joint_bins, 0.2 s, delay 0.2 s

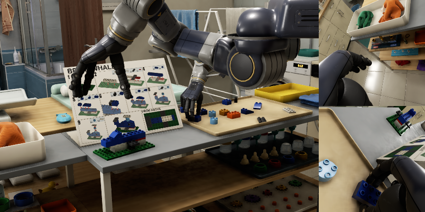R joints 74 68 -79 61 102 -91 -94, 440 -427 25, 0 0 -100, 19 98 0, 38, tips 15 20 125, 23 73 125, 7 74 125, -10 40 66, -21 39 60. L joints -24 101 60 115 -74 -112 -83, 400 332 292, 0 0 -100, -100 0 0, 96, tips 15 12 123, 21 -106 124, 4 -106 125, -13 -107 122, -28 -104 102. Torso joints 580. Base. Camera -71 1100 487, 39 -89 -25, -92 -39 -3

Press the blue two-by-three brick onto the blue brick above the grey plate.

127 128 128 127 128 127 126 72 128 133 128 128 124 128 128 121 128 128 128 128 128 128 128 128 128 128 128 128 128 128 255 128 128 128 128 128 128 128 128 128 128 128 128 128 128 128 128 128 128 128
